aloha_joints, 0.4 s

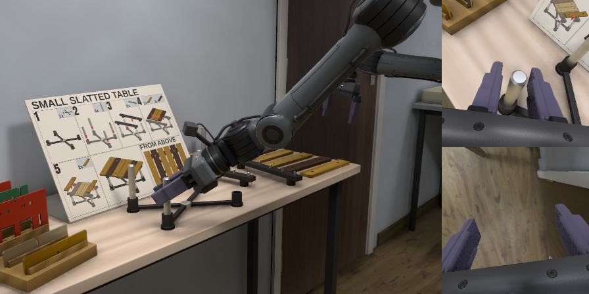R joints -11 -4 -2 112 15 -93 90, 395 -223 111, 14 8 -99, 96 -25 11, 94. L joints 9 61 -51 68 17 -23 -91, 496 651 75, 72 44 -54, 53 -85 1, 33. Torso joints 574. Base. Camera -108 1428 415, 49 -84 -24, -86 -51 0
[0.154, 1.061, -0.895, 1.183, 0.302, -0.410, -1.582, 0.35, -0.186, -0.063, -0.028, 1.951, 0.255, -1.631, 1.573, 1.00, 0.574, 0.000, 0.000, 0.000]

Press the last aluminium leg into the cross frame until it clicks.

[0.119, 1.101, -0.892, 1.255, 0.319, -0.445, -1.571, 0.38, -0.187, -0.063, -0.029, 1.951, 0.255, -1.630, 1.573, 1.00, 0.574, 0.000, 0.000, 0.000]
